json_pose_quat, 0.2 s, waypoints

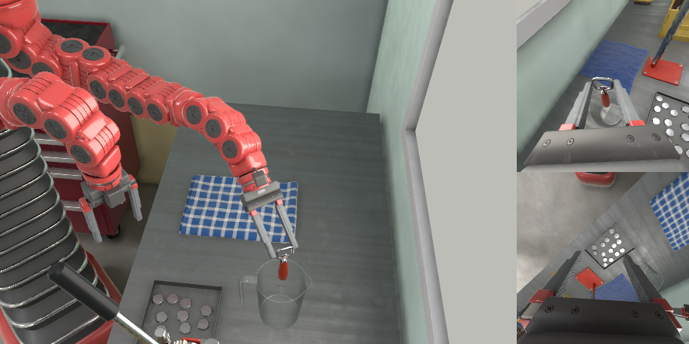R 646 129 342, 0 0 -100, 0 100 0, 80. L 869 385 284, 78 -13 -61, -23 -97 -9, 40. Camera 1349 -79 1184, -54 45 -71, 63 78 1
{"right": {"position": [0.646, 0.129, 0.342], "rotation": [0.000, 0.000, -1.000, 0.001], "gripper": 0.080}, "left": {"position": [0.869, 0.385, 0.284], "rotation": [0.011, 0.889, -0.125, 0.440], "gripper": 0.040}}

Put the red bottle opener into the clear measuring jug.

{"right": {"position": [0.644, 0.128, 0.342], "rotation": [0.001, 0.000, -1.000, 0.001]}, "left": {"position": [0.883, 0.392, 0.284], "rotation": [0.039, 0.889, -0.082, 0.449], "gripper": 0.031}}
